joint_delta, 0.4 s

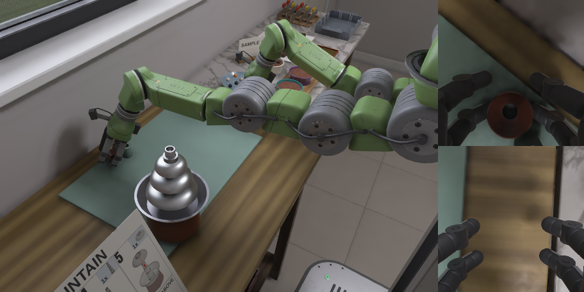R joints -9 -10 84 39 142 114 -128, 603 -118 77, 35 5 -94, 15 -99 0, 60, tips 18 -38 147, 18 38 146, -18 38 146, -18 -38 146. L joints 5 67 4 16 5 -79 153, 792 322 33, 33 29 -90, 67 -75 0, 35, tips 18 25 146, 18 -26 147, -18 -27 146, -18 28 147. Torso joints 670. Base. Camera 106 842 765, 40 -65 -64, -83 -55 5

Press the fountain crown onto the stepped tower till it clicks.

R500501499499500500500501t500499500i500501500m500501500r500500500 L500501496500499502499483t500492500i500510500m500508500r500493500 B500500500
